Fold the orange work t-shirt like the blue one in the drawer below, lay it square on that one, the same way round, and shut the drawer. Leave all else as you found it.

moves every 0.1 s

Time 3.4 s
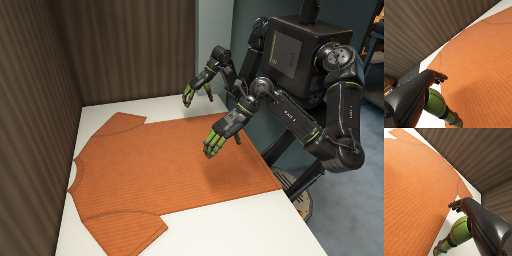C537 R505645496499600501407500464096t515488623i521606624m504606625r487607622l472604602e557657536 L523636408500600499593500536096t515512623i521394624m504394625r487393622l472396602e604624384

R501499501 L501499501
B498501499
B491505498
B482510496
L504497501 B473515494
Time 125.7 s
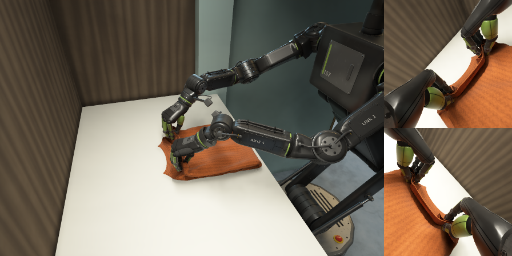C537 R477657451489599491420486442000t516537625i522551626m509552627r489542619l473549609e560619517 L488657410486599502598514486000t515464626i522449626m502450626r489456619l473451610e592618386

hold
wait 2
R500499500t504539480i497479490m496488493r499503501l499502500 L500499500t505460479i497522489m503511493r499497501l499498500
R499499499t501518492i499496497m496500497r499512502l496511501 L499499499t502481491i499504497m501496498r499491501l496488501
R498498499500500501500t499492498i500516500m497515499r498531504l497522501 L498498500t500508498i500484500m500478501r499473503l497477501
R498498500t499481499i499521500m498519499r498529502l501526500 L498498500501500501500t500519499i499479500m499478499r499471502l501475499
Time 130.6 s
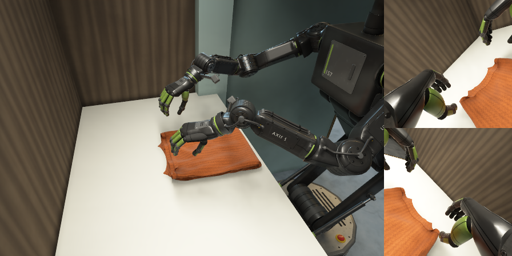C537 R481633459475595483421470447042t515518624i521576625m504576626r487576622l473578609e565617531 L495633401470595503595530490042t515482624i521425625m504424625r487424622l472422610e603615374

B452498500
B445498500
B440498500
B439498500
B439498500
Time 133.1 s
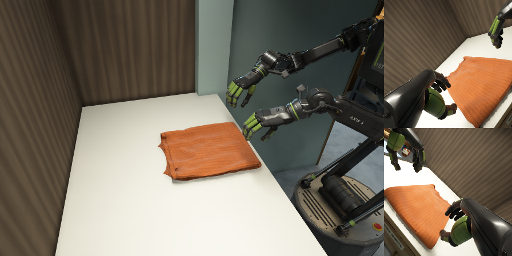C537 R547636475469593481421464451037t515522624i521574625m504574625r487575622l473577609e625625552 L551632417469595503595531490042t515482624i521425625m504424625r487424622l472422610e658615390

R537518498497504505500
R536520496497504505500t500496501i500501500m500501500
R534521494497504505500
R531523492497504506500
R529525490496505507500 L501499500
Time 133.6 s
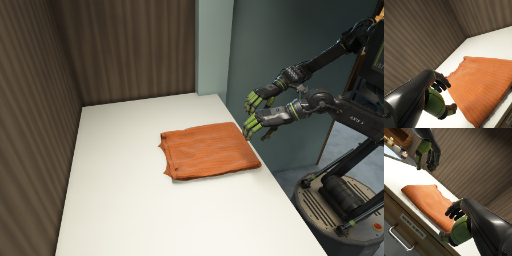C537 R565647472458588478422453459040t515520625i521574625m504574625r487575622l473577609e640641556 L551632417470595503595531490042t515482624i521425625m504424625r487424622l472422610e658615390

R529527488496505509500
R529529486496506510500
R527531485496506510500
R524534484496506510500e543522479
R520534484496507511500e533515481
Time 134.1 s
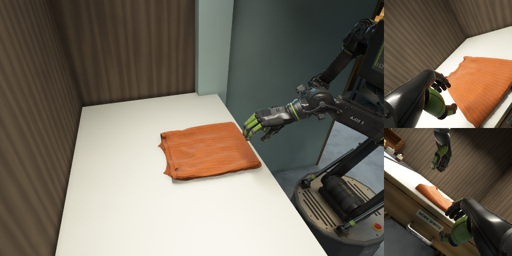C537 R579664465441577477428437472040t515519625i521574625m504574625r487575622l473577609e663657547 L551632416469595503595531490042t515482624i521425625m504424625r487424622l472422610e658615390

R515533484496506511500e525510480
R506532484497505509500e518507476
R499531484498505507500e507503473
R491528485498504507500
R485523486498503506500
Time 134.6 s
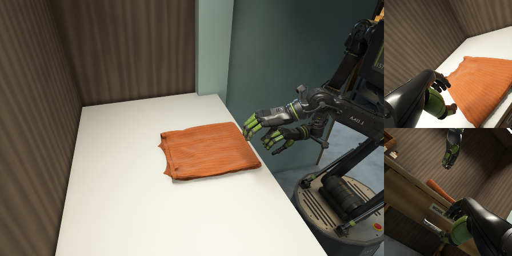C537 R580682456427565480437424482040t515519625i521574625m504574625r487575622l473577609e670660534 L551632416469595503595531490042t515482624i521425625m504424625r487424622l472422610e658615390

R484518489499503504500
R487513492499502503500
R493506496
hold
hold
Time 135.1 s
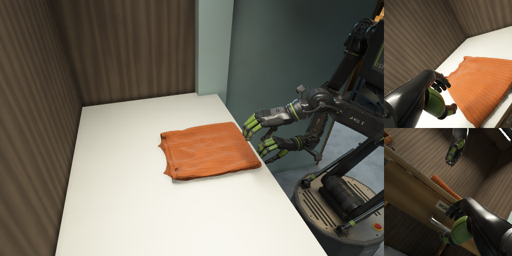C537 R574689452424562481440421485040t515519625i521574625m504574625r487575622l473577609e664657527 L551632416469595503595531490042t515482624i521425625m504424625r487424622l472422610e658615390

hold
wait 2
R500499502
R500500502
hold
hold
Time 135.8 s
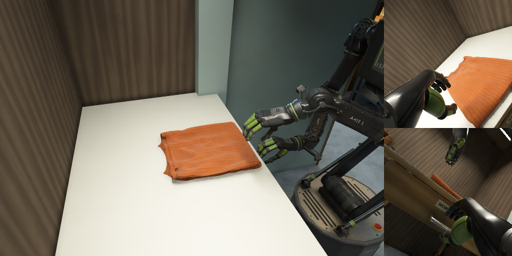C537 R574689452424562481440421485040t515519625i521574625m504574625r487575622l473577609e664657527 L551632416469595503595531490042t515482624i521425625m504424625r487424622l472422610e658615390

hold
R495502499
R490507498
R487509497
R487510497e480489489
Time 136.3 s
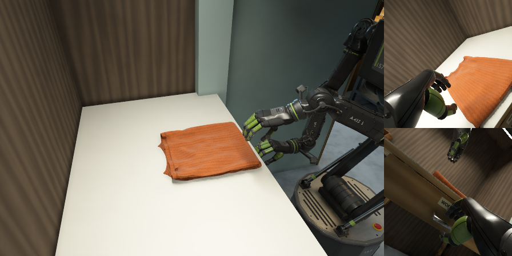C537 R569693451424562481440421485040t515519625i521574625m504574625r487575622l473577609e661655524 L551632416469595503595531490042t515482624i521425625m504424625r487424622l472422610e658615390

R488509497e478487489
R489507499e482488489
R494503500500500500500e490493493
hold
R501499501
hold
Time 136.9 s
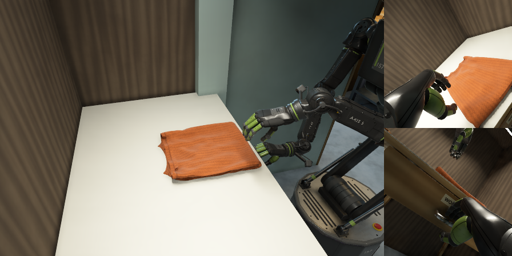C537 R565696450424562481440421485040t515519625i521574625m504574625r487575622l473577609e653651520 L551632416469595503595531490042t515482624i521425625m504424625r487424622l472422610e658615390

Rt500506500i500495500m500495500r500494500l500494500
hold
Rr500494500l500494500
Rt500505500i500495500m500495500r500494500l500495500
Rt500504500r500494500l500495500
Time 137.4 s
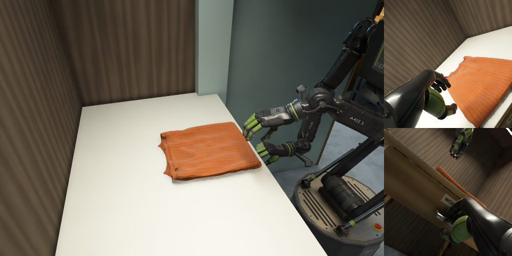C537 R565696450424562481440421485026t515527625i521568625m504568625r487566622l473569609e653651520 L551632416469595503595531490042t515482624i521425625m504424625r487424622l472422610e658615390

Rt500505500i500495500m500495500r500494500l500495500
Rt500505500i500495500m500495500r500494500l500495500
Rt500505500i500495500m500495500r500494500l500495500
Rt500505500i500495500m500495500r500494500l500495500
Rt500505500i500495500m500495500r500494500l500496500
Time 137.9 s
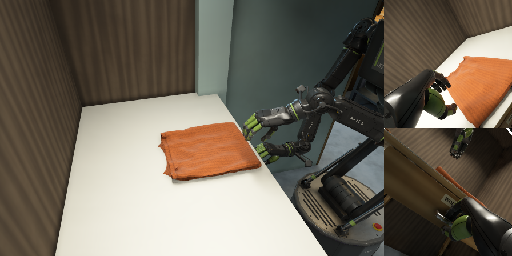C537 R565696450424562481440421485011t515534625i521560625m504560625r487557622l473561609e653651520 L551632416469595503595531490042t515482624i521425625m504424625r487424622l472422610e658615390

Rt500505500i500495500m500495500r500494499l500496500
Rt499505500i500495500m500495500r500495499l500495500
Rt499505500i500495500m500495500r500499500
Rt500506500i500495500m500495500l500498500
Rt501508497i500496498m500499499r501498499
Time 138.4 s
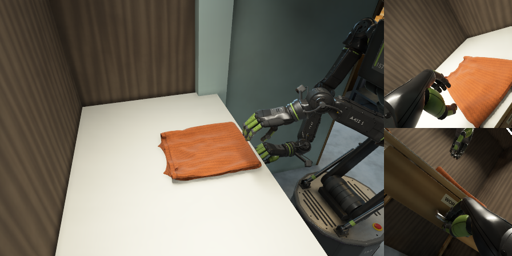C537 R565696450424562481440421485000t515539626i521553626m504552625r487554622l472558609e653651520 L551632416469595503595531490042t515482624i521425625m504424625r487424622l472422610e658615390

Rt503523490i499490495m500496497r501496498
Rt505535480i499483491m501493495r501494497l501497499
Rt505537479i499482491m501492496
Rt505535480i500482491l501495499
Rt505533480
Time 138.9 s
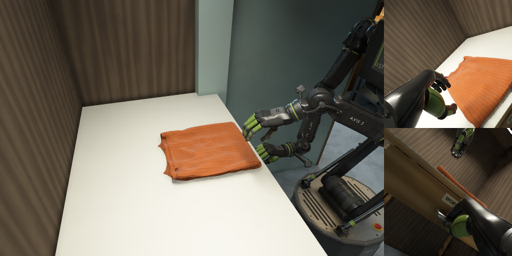C537 R565696450424562481440421484000t515543623i520552624m505549623r488552621l472559610e653651520 L551632416469595503595531490042t515482624i521425625m504424625r487424622l472422610e658615390

hold
Rt505533481i499482491l501494498
hold
L502498501
R505496502 L505498502
R510496503 L509499502
R515496504e502504511 L514499501
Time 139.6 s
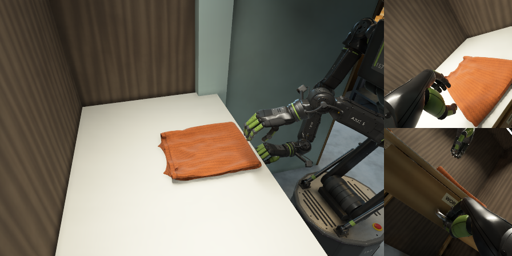C537 R567696450424562481440421484000t515543623i520551624m505549623r488552621l472558609e654651521 L552632417470595503595531490042t515482624i521425625m504424625r487424622l472422610e659616389

R519496505 L517498501
R522496506l502495498 L519498502
R525496507 L521499502
R526496507 L523498503
R527496507i499481490l501496499 L524499502
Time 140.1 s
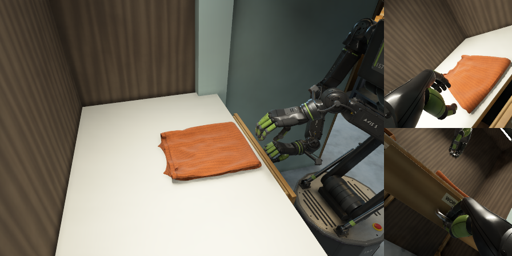C537 R579696453424562481440422484000t515543623i520551624m505549623r488552621l473559609e660656530 L563632417469595503595531490042t515482624i521425625m504424625r487424622l472422610e666620383

R527496507 L524499502
R527496507 L524499502
R527496507t505532482 L524499502
R527496507 L524499502
R527497507 L523498502
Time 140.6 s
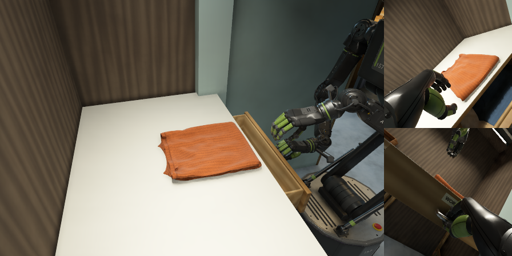C537 R593696457424562481440421484000t515543623i521551624m505549623r488552621l473559609e668659537 L576632417469595503595531490042t515482624i521425625m504424625r487424622l472422610e674623378

R527497507l502495499 L523499502
R527497507 L524499502
R527497508i498481490 L524499503
R528497508499501500500e512502510 L524499502
R527497507t505532482 L523499502
